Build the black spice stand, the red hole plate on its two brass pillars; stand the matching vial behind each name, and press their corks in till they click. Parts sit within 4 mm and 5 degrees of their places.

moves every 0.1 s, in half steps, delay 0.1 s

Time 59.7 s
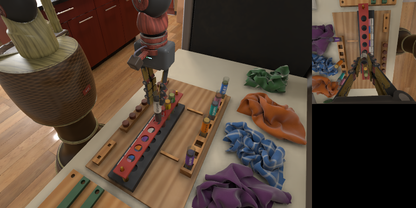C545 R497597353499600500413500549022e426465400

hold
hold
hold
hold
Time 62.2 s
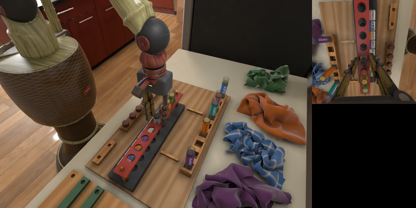C545 R497618354499600500413499549039e433475395

R522410469
R540440440
R558470415500502502500
R564490408
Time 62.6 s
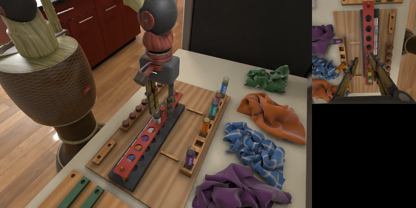C545 R501604349500600500413500549039e431471395

R562500408
R560500409
R551506420
R545512433
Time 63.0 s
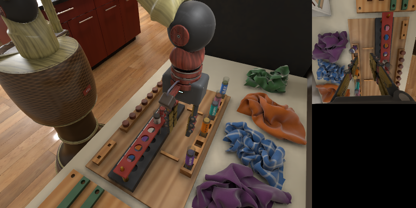C545 R515604328498600501413498550039e439483385

R530518457
R517516477
R505510493
hold
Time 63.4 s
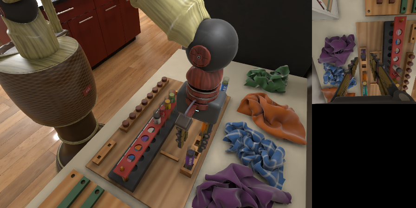C545 R521608319498600501413498550039e445493378

hold
hold
hold
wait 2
R499494504
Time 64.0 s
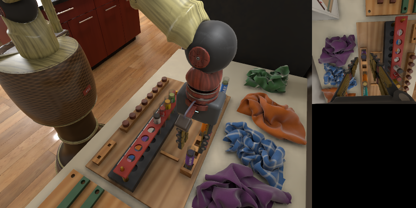C545 R521608319499600500414499550039e445494378

hold
hold
hold
R500522502
R500548502
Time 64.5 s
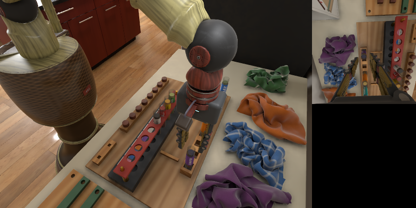C545 R521608319499600500414499550039e445494378

R498560502
R500546502500500500476
R500522502
R497508504
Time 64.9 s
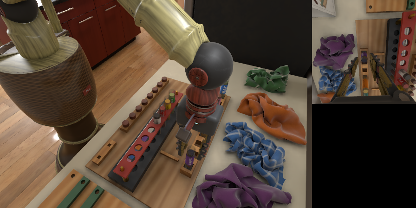C545 R521618319499600500414499550039e447499376

hold
hold
hold
hold
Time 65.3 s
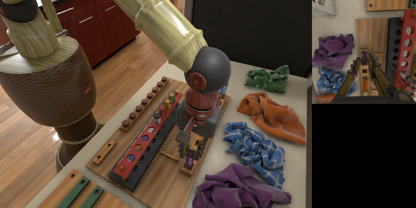C545 R521619319499600500414499550023e447500376

hold
hold
R497464504500500500490
R495430505
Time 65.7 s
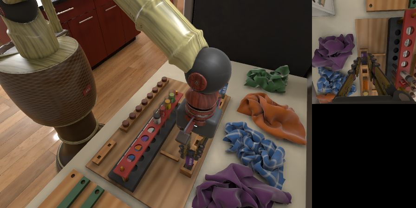C545 R521620319499600500414499550022e448500376

R476404518
R451408536
R435418555
R429428566
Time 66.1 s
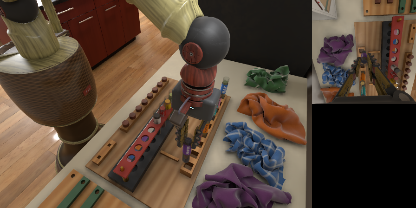C545 R517605322499600500414499550022e442488380

R425450578
R424468579502498502500
R425490574
R430506560
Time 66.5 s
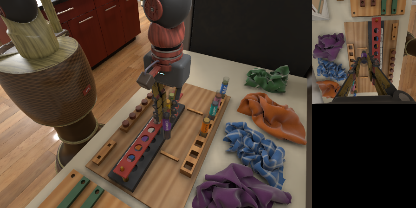C545 R503594336500600499413500550022e430471391

R448518541
R469520523
R486514510
hold
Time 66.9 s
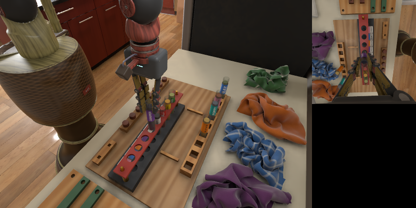C545 R492597345499600500413499550022e424466396

Re507496495
hold
hold
hold
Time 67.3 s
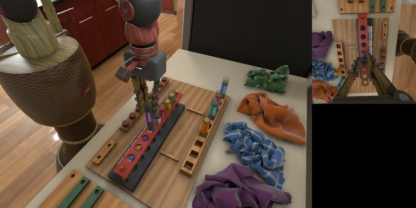C545 R492598345499600500413499549022e424465395

hold
R500500502
R499504504
R499522504
R500540502
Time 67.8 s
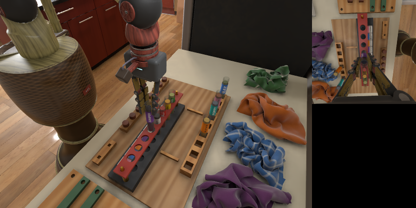C545 R492599345499600500413499549022e424466395

R498558502
R500564500
R498560502
R498550502
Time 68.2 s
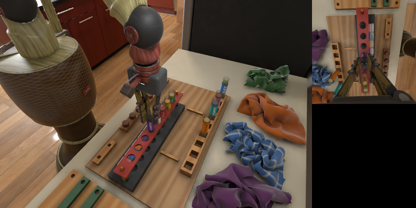C545 R492611345498600501413498549022e428471392

R498532502
R498518502498500498517
R500506502
R498500502500500500500
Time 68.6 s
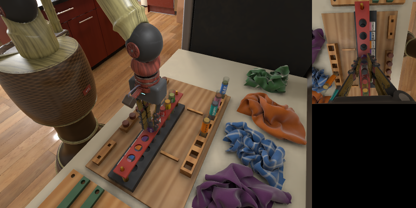C545 R492617345499600500413499549022e431475390

R500500502
hold
hold
hold
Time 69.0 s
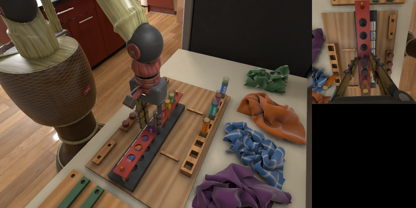C545 R492618345499600500413499549039e431475390

hold
hold
R498456502
R506420501
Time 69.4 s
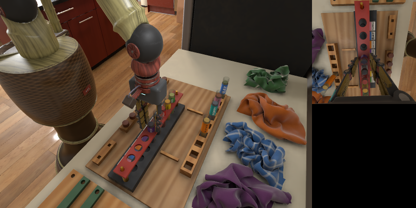C545 R492618345499600500413499549039e431475390

R542412504
R579442511
R612472513500502500500
R622488510
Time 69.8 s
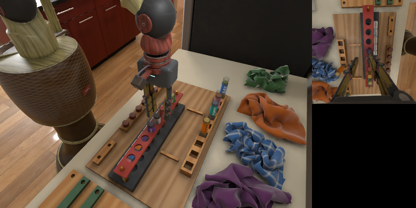C545 R499604346499600500413499550039e431471393

R620498512
R616500511
R604506511500500498500
R590512511
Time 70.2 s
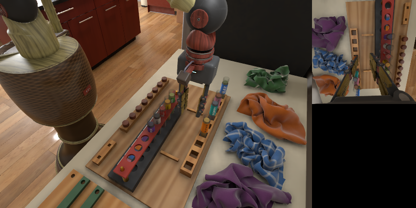C545 R526604348498600500414498550039e444482393

R564518508
R538518505
R514510503
hold
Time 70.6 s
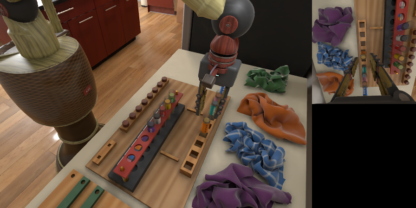C545 R538608349498600501414498550039e453492392

hold
hold
hold
hold
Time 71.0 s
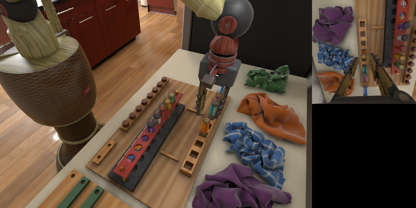C545 R538608349499600500414499550039e454492393

hold
R498496500
R496496499
hold
hold
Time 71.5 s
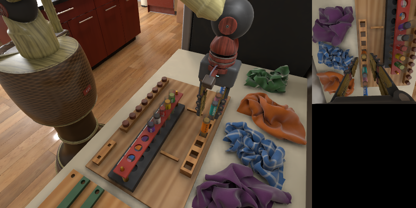C545 R538608349499600500414499550039e454493392

hold
R498522500
R498546500
R496560501
R500546502500500500476
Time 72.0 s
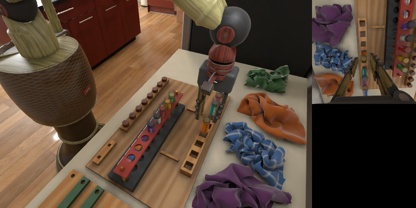C545 R538614349499600501414499550039e455495392

R498526502
R498508502
hold
hold
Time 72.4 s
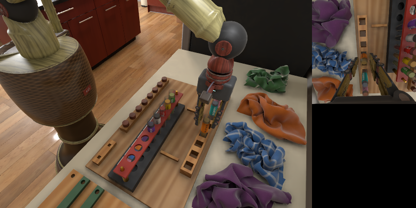C545 R538620349499600501414499550035e456499391

hold
hold
hold
hold
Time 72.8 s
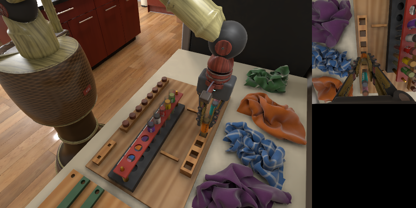C545 R538620349499600501414498550022e456499391

R498464500
R492430501500500500490
R469404504
R436408506500500500500
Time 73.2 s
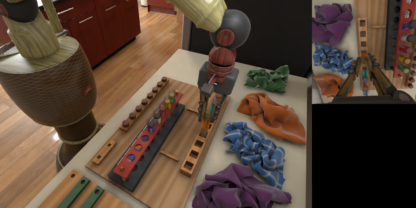C545 R538612349499600500414499550022e455495392

R410422491
R397436473
R393456454
R394466444
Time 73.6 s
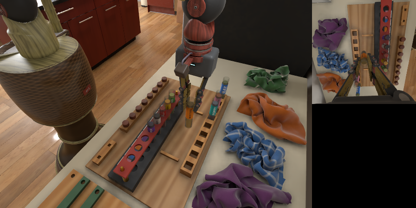C545 R520597346500600500413500550022e442479394

R392478445
R389486453500498502500
R391496472
R402506490
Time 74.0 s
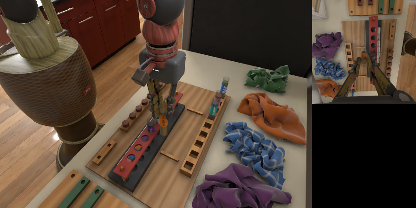C545 R499594336500600501413499550022e429470391

R430516505
R460520509
R484512507
R495504503
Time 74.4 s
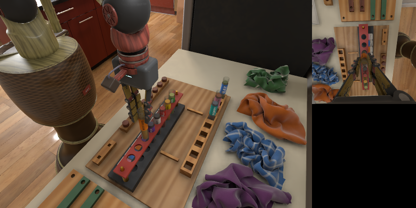C545 R487597336499600500413499549022e422466391

hold
hold
hold
hold
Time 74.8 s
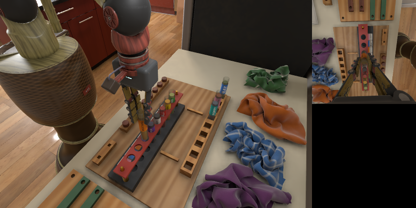C545 R487598336499600500413499549022e422466391

hold
R499498504
hold
R499496506
hold
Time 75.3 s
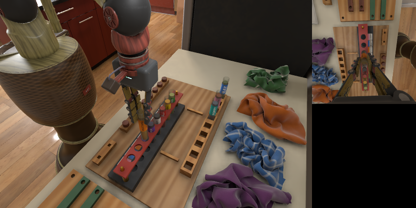C545 R487598336499600500413499550022e422466391

hold
hold
R498500502
R500506502
R500522502
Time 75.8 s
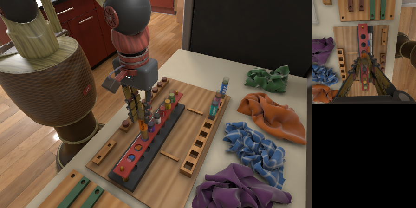C545 R487598336499600500413499549022e422466391

R500538502
R498556502
R500564502
R498562502
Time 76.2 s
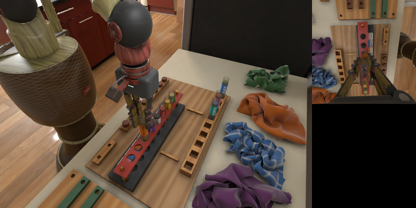C545 R487605336499600501413499549022e425470389

R498550502
R498530502
R499516504498500500517
R500504502
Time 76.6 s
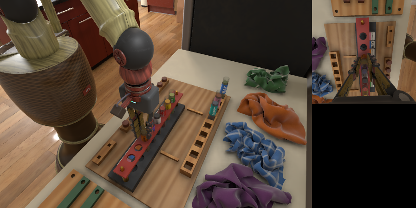C545 R487617336499600501413498549022e428475386

R500500502500500500500
R498498502
hold
hold
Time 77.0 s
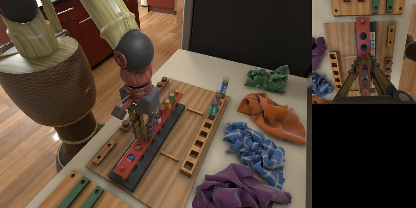C545 R487617336499600500413499550022e429476386

hold
hold
hold
hold
R500456502
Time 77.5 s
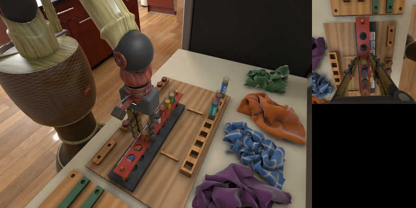C545 R487618336499600500413499550039e429476386

R505422507
R534416527
R561448554
R585476569
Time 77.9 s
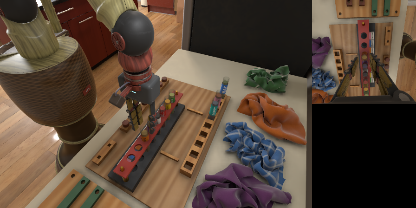C545 R489607338499600500413499550039e426470390

R592486572
R590492572
R586490573
R586492571
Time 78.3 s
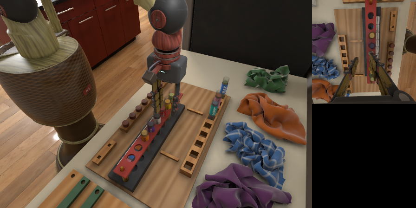C545 R507604351498600500413498550039e434472396

R586494571
R588498571
R588498571
R588498571500502498500
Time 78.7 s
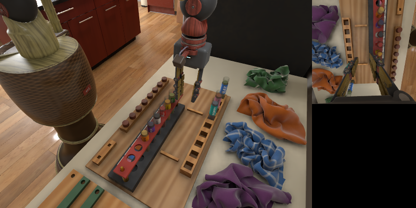C545 R525603365498600500413498550039e444477402

R586500571
R587500569
R587502569
R587504569
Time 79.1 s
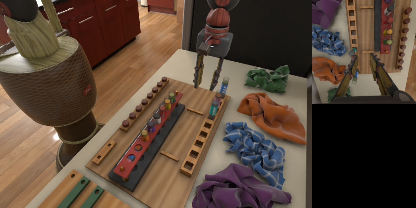C545 R543604380498600500414498550039e454485408

R585506569
R576510561
R566510551
R544512535
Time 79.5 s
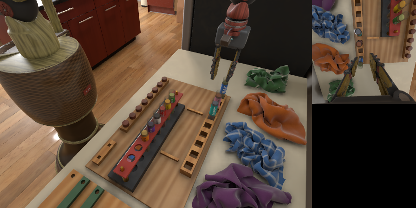C545 R560606393498600500414498550039e465497415

R527510521
R508506510
hold
hold
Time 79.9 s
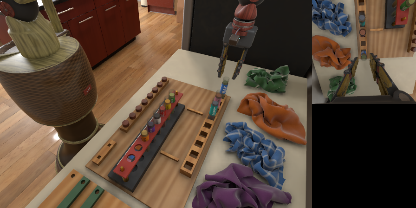C545 R568608399498600500414498550039e470504417

hold
hold
hold
R496496497
R495496495
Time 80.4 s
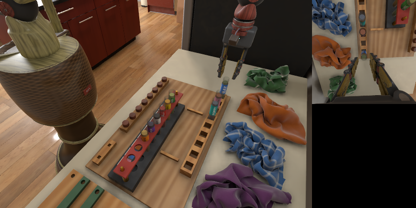C545 R568609399499600500414499550039e470504417

hold
R495496495
hold
hold
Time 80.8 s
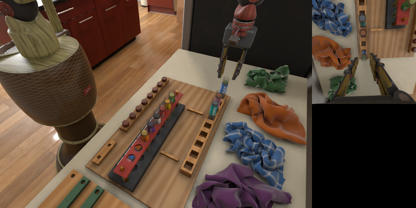C545 R567609398499600500414499550039e469504417

hold
R496520501
R495544503
R495558503
R500546500500500498476
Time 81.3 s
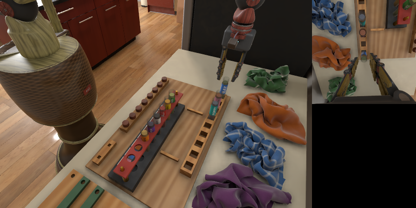C545 R567613398498600500414498550039e470506417

R498524498
R494508499
R496496499
hold
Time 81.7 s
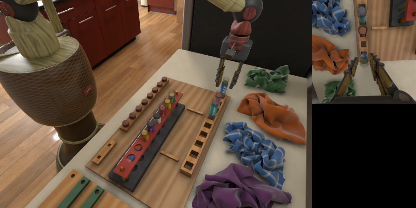C545 R567620398499600500414499550037e471509416

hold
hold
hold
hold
